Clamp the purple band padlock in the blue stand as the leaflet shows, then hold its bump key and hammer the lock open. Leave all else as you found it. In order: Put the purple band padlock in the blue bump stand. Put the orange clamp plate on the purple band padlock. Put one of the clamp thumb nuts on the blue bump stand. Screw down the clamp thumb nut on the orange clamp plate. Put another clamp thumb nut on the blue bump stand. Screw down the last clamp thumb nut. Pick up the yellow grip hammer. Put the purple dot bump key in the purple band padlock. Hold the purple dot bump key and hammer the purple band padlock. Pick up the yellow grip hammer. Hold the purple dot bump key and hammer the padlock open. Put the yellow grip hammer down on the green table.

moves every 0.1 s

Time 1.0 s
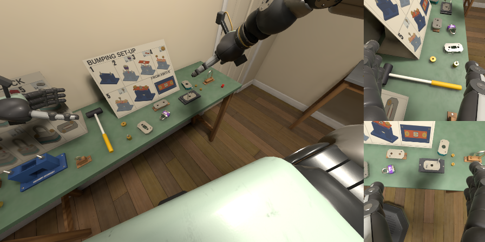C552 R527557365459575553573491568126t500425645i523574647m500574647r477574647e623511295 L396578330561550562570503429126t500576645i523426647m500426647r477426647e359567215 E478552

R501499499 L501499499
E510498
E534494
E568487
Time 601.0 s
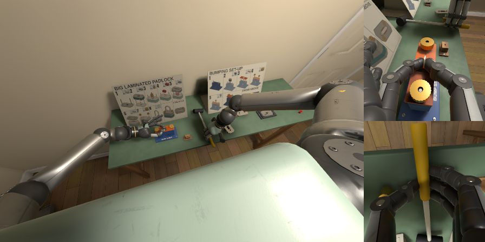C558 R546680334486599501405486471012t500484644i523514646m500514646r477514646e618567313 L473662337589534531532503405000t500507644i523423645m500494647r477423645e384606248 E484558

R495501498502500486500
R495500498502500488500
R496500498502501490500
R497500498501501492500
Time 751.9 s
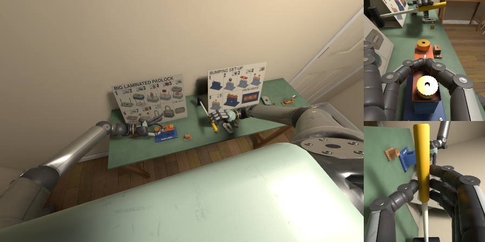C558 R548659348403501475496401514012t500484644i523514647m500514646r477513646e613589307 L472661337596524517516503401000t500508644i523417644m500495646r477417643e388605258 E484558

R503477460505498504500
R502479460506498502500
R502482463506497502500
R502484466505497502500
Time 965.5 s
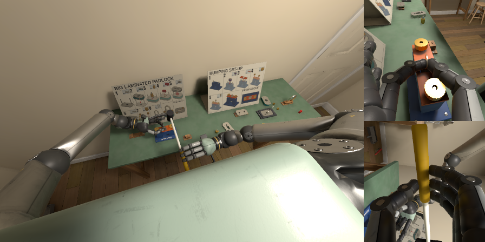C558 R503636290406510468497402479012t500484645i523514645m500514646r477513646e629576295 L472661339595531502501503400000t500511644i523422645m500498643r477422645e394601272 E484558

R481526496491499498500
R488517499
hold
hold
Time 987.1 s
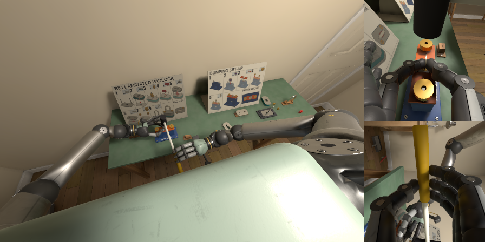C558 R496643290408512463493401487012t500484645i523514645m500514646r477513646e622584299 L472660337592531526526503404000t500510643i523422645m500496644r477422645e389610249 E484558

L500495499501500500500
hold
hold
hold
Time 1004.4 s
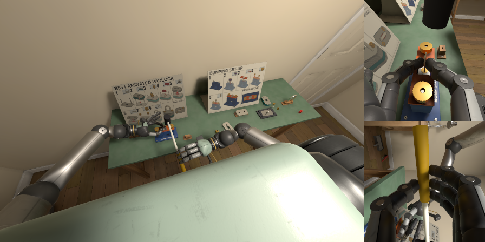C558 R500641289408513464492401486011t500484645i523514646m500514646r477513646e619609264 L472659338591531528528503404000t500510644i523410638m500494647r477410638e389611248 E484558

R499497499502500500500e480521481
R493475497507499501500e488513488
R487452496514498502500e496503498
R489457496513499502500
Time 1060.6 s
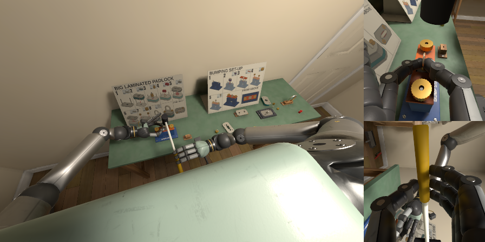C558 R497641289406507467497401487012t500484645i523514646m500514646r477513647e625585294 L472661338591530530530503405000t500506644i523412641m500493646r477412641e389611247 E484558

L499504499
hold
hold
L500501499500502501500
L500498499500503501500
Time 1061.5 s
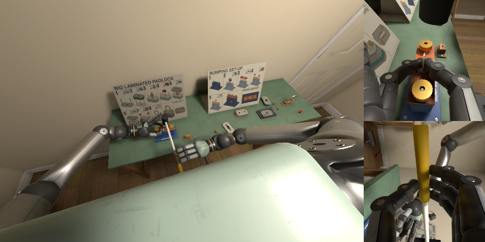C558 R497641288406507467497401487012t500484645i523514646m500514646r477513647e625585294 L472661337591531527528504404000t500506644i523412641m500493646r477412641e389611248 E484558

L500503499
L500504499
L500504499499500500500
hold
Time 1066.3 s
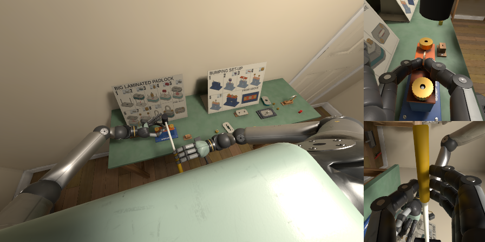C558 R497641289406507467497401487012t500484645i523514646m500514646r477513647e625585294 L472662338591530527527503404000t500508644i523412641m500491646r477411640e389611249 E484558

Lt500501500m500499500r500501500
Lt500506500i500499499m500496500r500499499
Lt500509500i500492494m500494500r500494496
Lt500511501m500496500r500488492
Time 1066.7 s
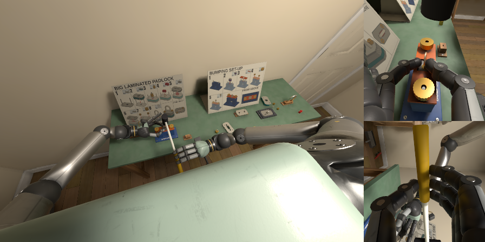C558 R497641288406507467497401487012t500484645i523514646m500514646r477513647e625585294 L472662338591530527528503404005t500510643i523409638m500487646r477415642e389611249 E484558

Lt500511502i500490492r500483487
L500501495500499500500t500511502i500491493r500486489
L501499494500496500500t500510503r500492493
L501498495500495501500t500509503i500496497r500494495
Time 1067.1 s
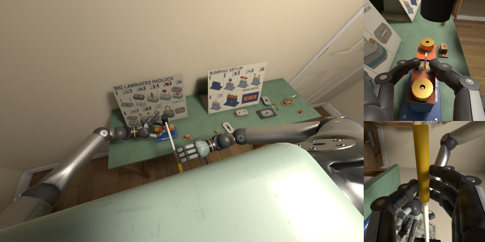C558 R497641288406507467497401487012t500484645i523514646m500514646r477513647e625585294 L472661337590530531531503405013t500518644i523398630m500486646r477404635e389612246 E484558

L500498497t500507502r500494495
Rt500524488m500489496 L500498499500499500500t500504501r500494495
Lt500498500
Lt500495499
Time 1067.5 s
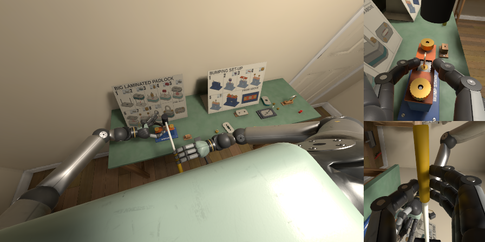C558 R497641288406507467497401487012t500484645i523515646m500514646r477513647e625585294 L472661337589531532533503406017t500521646i523398630m500486646r477398630e389612244 E484558

Lt500494499
hold
L500499498
L500499498
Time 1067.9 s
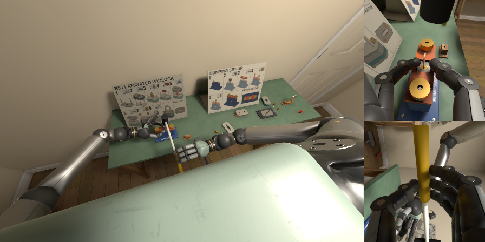C558 R497641288406507467497401487012t500484645i523515646m500514646r477513647e625585294 L472661337590531532533503406012t500517645i523398630m500486646r477398629e389612244 E484558

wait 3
L500500500
hold
L500499499
hold
hold
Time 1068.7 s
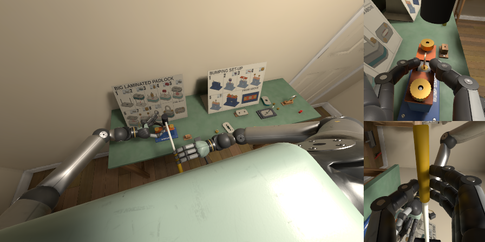C558 R497641288406507467497401487012t500484645i523515646m500514646r477513647e625585294 L472661337590531532533503406012t500517645i523398630m500486646r477398629e389612244 E484558

hold
L499499499501500500500
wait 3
Lt500497500m500502500
Lt500495500m500504500
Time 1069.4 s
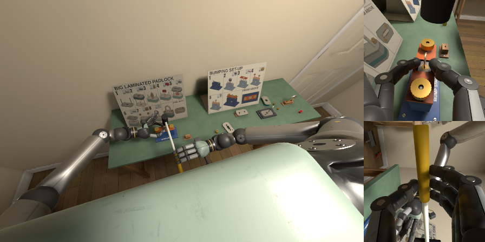C558 R497641288406507467497401487012t500484645i523515646m500514646r477513647e625585294 L472661337590531532533504406010t500515645i523398630m500487646r477398629e389612244 E484558

hold
Lt500495500m500504500
Lt500495500m500504500
Lt500495500m500504500
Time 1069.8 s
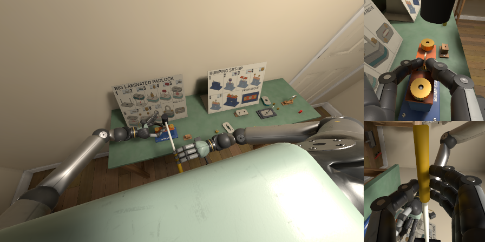C558 R497641288406507467497401487012t500484645i523515646m500514646r477513647e625585294 L472661337590531532533504406001t500510645i523398630m500492646r477398629e389612244 E484558

Lt500495500m500504500
Lt500498499m500502499
Lt500496498i500502501m500507497r500502502
Lt500495497i500505504m500508496r500506505
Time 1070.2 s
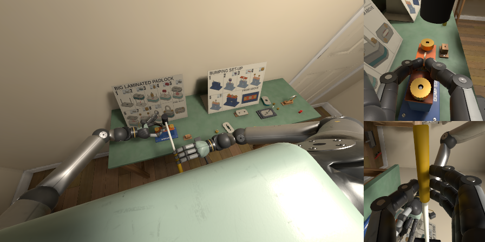C558 R497641288406507467497401487012t500484645i523515646m500514646r477513647e625585294 L472661337590531532533504406000t500509645i523400632m500493646r477398630e389612244 E484558

Lt500494497i500507505m500508496r500508506
Li500505504m500508497r500507506
Lr500506505
Li500500499r500507504
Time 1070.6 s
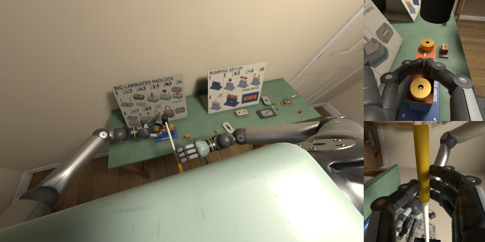C558 R497641288406507467497401487012t500484645i523515646m500514646r477513647e625585294 L472661337590531532533504406000t500509645i523409638m500493646r477407637e389612244 E484558

Lr500503502
hold
hold
L500500500500507500500i500497498
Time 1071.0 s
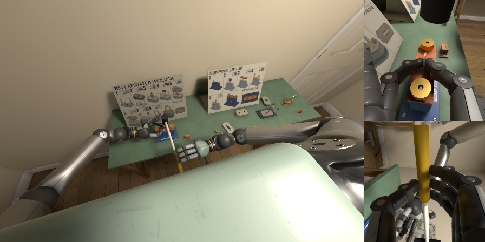C558 R497641288406507467497401487012t500484645i523515646m500514646r477513647e625585294 L472661337590530531532504405000t500508645i523413641m500493646r477412641e389612244 E484558

L500500501500514500500
L500500503500516500500
L500499503500515500500
L499499501500510500500
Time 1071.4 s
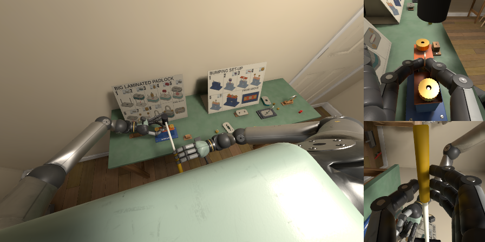C558 R497641288406507467497401487012t500484645i523515646m500514646r477513647e625585294 L472661338595530511510504401000t500509645i523411640m500494646r477412641e391607260 E484558

hold
L500499499
hold
hold
hold
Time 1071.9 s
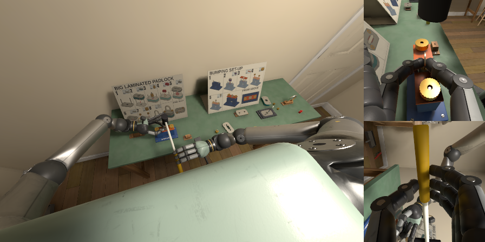C558 R497641288406507467497401487012t500484645i523515646m500514646r477513647e625585294 L472661338595530510509504400000t500509645i523411640m500494646r477412641e392605263 E484558

hold
L500500500
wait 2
R501477500508499502500
R499453500516498504500
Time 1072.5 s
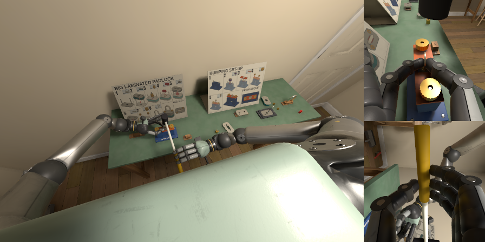C558 R497637288406508467498402483012t500484645i523515646m500514646r477513647e626583294 L472661338595530509509504400000t500509645i523411640m500494646r477412641e392605263 E484558

R486432498523498506500
R474429496524499508500
R481478495507500503500e495503508
R496537496488500497500i500490497r500489496e488521505
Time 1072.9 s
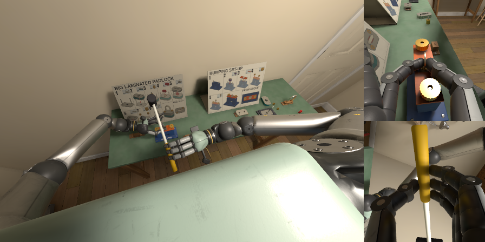C558 R490616288406509467505409459011t500485645i523514645m500514646r477514647e628577296 L472661338595530510509504400000t500509645i523411640m500494646r477412641e392605264 E484558

R510578504475500492500i500491497r500487494e484533502
R518595510469500490500e479538501
R520590512470501490500e476537501
R522522505493500497500t500523489i500489496r500489496
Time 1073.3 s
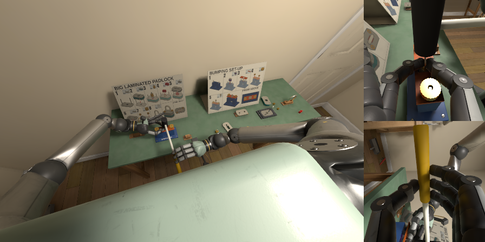C558 R496652291407507464493400500012t500485645i523513645m500514646r477516647e619592297 L472661338595530510509504400000t500510645i523411640m500494646r477412641e392605263 E484558

R525443498519500505500i500493498r500484495
R518423493525500507500 L500499499
R496477492508500502500i500488495m500488495r500490496
R480525494492500498500
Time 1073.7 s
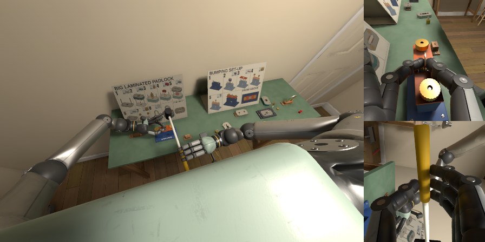C558 R501635290406509466498402479011t500485645i523515646m500514646r477514647e628578294 L472661339595530510509504400000t500509645i523411640m500494646r477412641e392605264 E484558

R483527498491500498500
hold
hold
hold
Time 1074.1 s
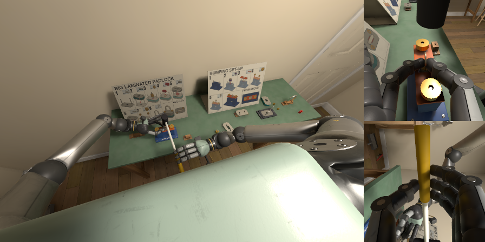C558 R497642289407508465496401487011t500485645i523515646m500514646r477513647e625585295 L472661338595530510509504400000t500510645i523411640m500495646r477412641e392605263 E484558

hold
R500476498508500503500
R499451497517499507500
R485430497524499509500
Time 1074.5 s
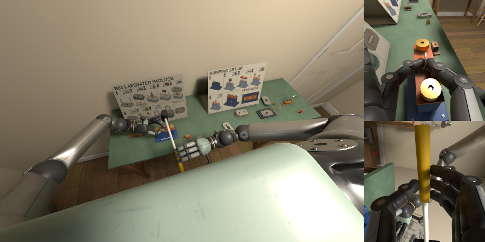C558 R497631288406508466501403476011t500485645i523516646m500514646r477513647e628580294 L472661338595530509509504400000t500510645i523411640m500494646r477412641e392605263 E484558

R472430496524499509500
R480480495507500503500e493505509
R496542496487500496500e487522506
R510581503474500491500t500522489i500490497m500487495r500486495
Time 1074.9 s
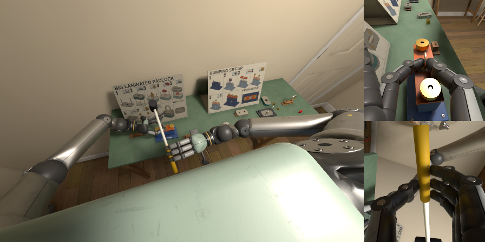C558 R490624288406508466504406467011t500485645i523515646m500514646r477514647e626580297 L472661338595530510509504400000t500510645i523411640m500494646r477412641e392605264 E484558

R518594510469500490500
R521594512470501490500
R523530506490500496500i500488496r500489495
R526448500517500504500i500494498r500482493
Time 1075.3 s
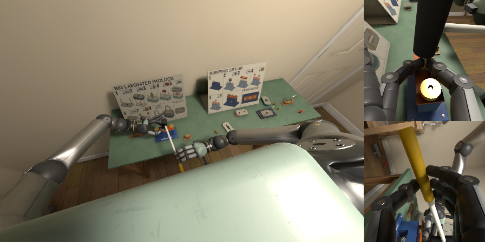C558 R499654291407505463494400500012t500485645i523512645m500515646r477518648e619592295 L472661338595530510509503400000t500510645i523411640m500494646r477412641e392605263 E484558

R522418494527500507500
R499466491511500504500i500488496r500489496 Lm500505498
R479518493494500499500e484525509
R480525497491500498500
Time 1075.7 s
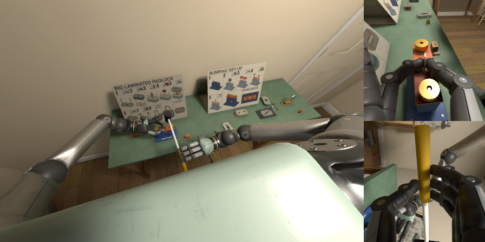C558 R500639289407507465498401484011t500485645i523515646m500514646r477513647e626582295 L472661339595530510509504400000t500509645i523411640m500494646r477412641e392605264 E484558

R492509499
R500501498
hold
R500499499
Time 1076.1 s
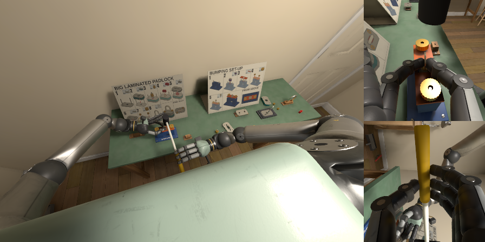C558 R498642289407507464498401487011t500485645i523515646m500514646r477513647e624585295 L472661338595530510509504400000t500510645i523411640m500494646r477412641e392605263 E484558

hold
R499499501
R499499500
hold
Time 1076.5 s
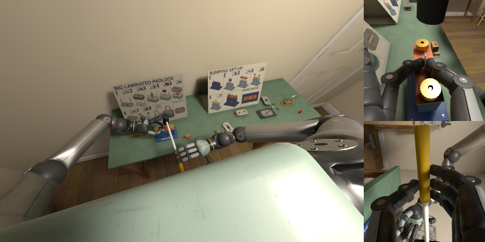C558 R498641289407507464498401487011t500485645i523515646m500514646r477513647e624585295 L472661338595530510509504400000t500510645i523411640m500494646r477412641e392605263 E484558

hold
R500496499502500500500
R502476498509499501500
R501452497516499503500
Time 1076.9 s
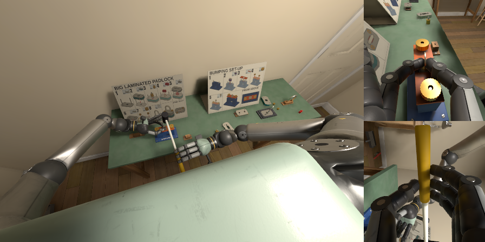C558 R498634289407509464499402479011t500485645i523515646m500514646r477513647e626582295 L472661338595530510509504400000t500510645i523411640m500494646r477412641e392605263 E484558

R485431496523499507500
R470431494523499508500
R477481494506500502500
R495547496485500495500
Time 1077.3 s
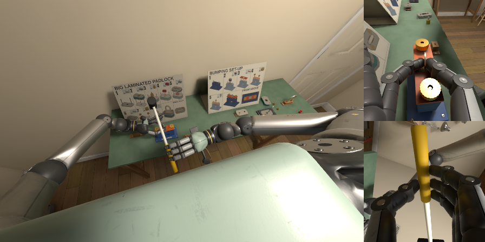C558 R490620287407511465503407463011t500485645i523515646m500514646r477514647e628577297 L472661338595530510509504400000t500510645i523411640m500494646r477412640e392605264 E484558

R511583504473500492500r500486494e481535504
R520592511470500490500
R523592514471500489500
R525537508488500495500i500488495r500488495
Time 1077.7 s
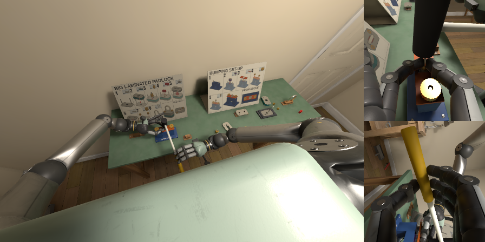C558 R498657291408507461491401504012t500485645i523510645m500515646r477520648e618593297 L472661338595530510509504400000t500510645i523411640m500494646r477412640e392605263 E484558

R528457500514501504500i500494497r500481493
R528416494527501507500t500521490i500497499r500478492
R503454491514500504500i500489496r500487495
R477510491497499499500i500487495r500490496
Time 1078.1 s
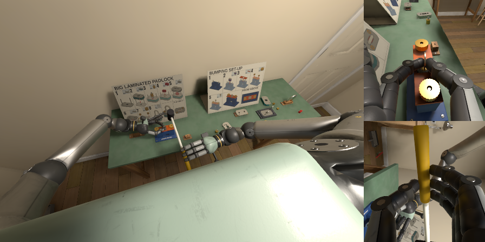C558 R504636290407510464497402481011t500485645i523515646m500514646r477513647e629576294 L472661339595530510509504400000t500509645i523411640m500494646r477411640e391605264 E484558

R475524496492500498500
R488510499
R499501499
hold
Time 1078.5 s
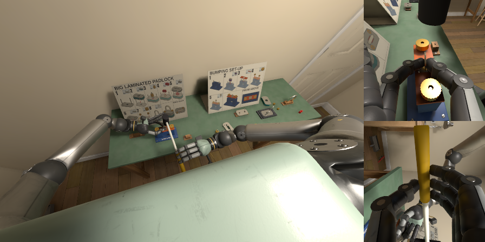C558 R499641289408509463495401487011t500485645i523515646m500514646r477513647e625584295 L472661338595530510509504400000t500510645i523411640m500494646r477411640e392605263 E484558

hold
hold
Lt500496499i500499499m500503499r500499499
Lt500499500i500499500m500501500r500499500
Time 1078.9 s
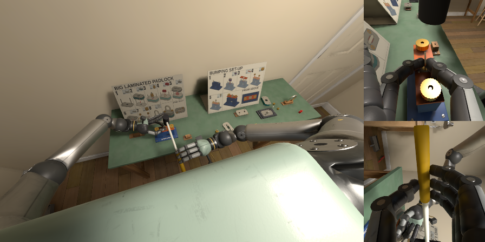C558 R499641289407510463495401487011t500485645i523515646m500514646r477513647e625584295 L472661338595530510509504400000t500510645i523412641m500494646r477412641e392605263 E484558

Lt500501500m500499500
Li500499499r500499499
Lt500501500m500499500
Li500502501m500498500
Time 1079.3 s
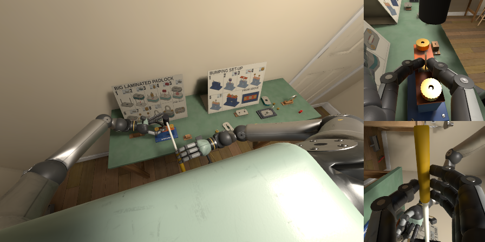C558 R499641289407510463495401487011t500485645i523515646m500514646r477513647e625584295 L472661338595530510509504400001t500512646i523411640m500493646r477412640e392605263 E484558

Lt500504499i500502502m500495500
Lt500506499i500493496m500494500r500493496
Lt500506499i500489492m500495500r500490492
Lt500502500r500489492
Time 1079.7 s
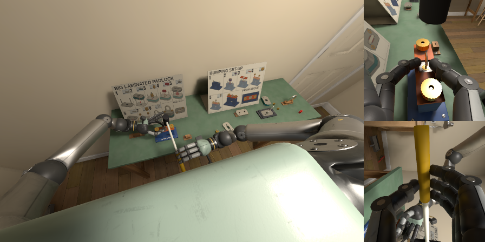C558 R499641289407510463495401487011t500485645i523515646m500514646r477513647e625584295 L472661338595530510509504400012t500517645i523405636m500487646r477405635e392605263 E484558

L500499498500497500500i500491493m500498500r500492493
L500500496500491500500t500499500i500494495r500495496
R500499498501500501500 L500500495500486500500
L500499495500484500500i500498498r500496497
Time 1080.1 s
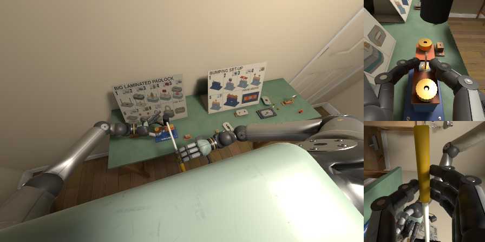C558 R499641289407509463496401487011t500485645i523515646m500514646r477513647e625584294 L472661338592530524524504403012t500516645i523398630m500486646r477400631e390609253 E484558

L500499496500486500500r500497497
L499499498
Lr500499499
hold
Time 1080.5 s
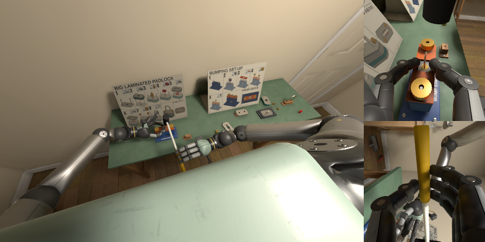C558 R499641289407509463496401487011t500485645i523515646m500514646r477513647e625584295 L472661338590531532532503405012t500516645i523398629m500486646r477397629e389613245 E484558

hold
L501495498500499502500
L502493498499499503500e495496499
L502495498
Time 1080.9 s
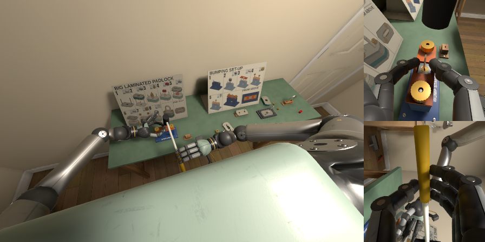C558 R499641289407509463496401487011t500485645i523515646m500514646r477513647e625584295 L473659337589533532533503406013t500516645i523397629m500486646r477397629e388612244 E484558

L501498499500500501500
hold
hold
Lt500499500m500501500
Lt500495500m500505500
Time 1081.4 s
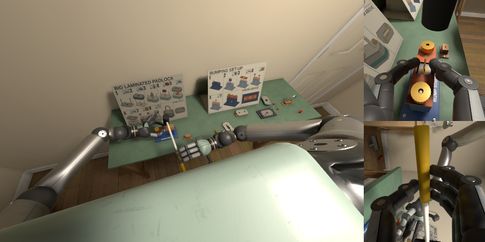C558 R499641289407509463496401487011t500485645i523515646m500514646r477513647e625584295 L473659337588534532533504406012t500516645i523397629m500486646r477397629e388612244 E484558

hold
Lt500495500m500505500
L500499499t500495500m500505500
Lt500495500m500505500
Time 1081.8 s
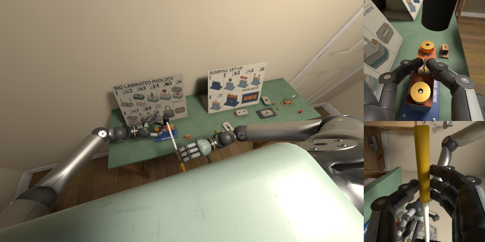C558 R499641289407509463496401487011t500485645i523515646m500514646r477513647e625584295 L473659337588534532533504406001t500511645i523397629m500492647r477397629e388612244 E484558

Lt500495500m500504500
Lt500496498i500501501m500507497r500501501
Lt500488494i500505504m500519489r500506505
Lt500481488i500506505m500530480
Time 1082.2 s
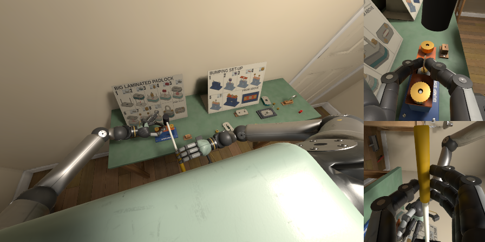C558 R499641289407509463496401487011t500485645i523515646m500514646r477513647e625584295 L473659337588534532533504406000t500509645i523399630m500494646r477399630e388612244 E484558

Lt500480488i500506505m500531479r500506505
Lt500479488i500506505m500532479r500506505
Lt500480489i500506505r500506505
Li500507505r500507505
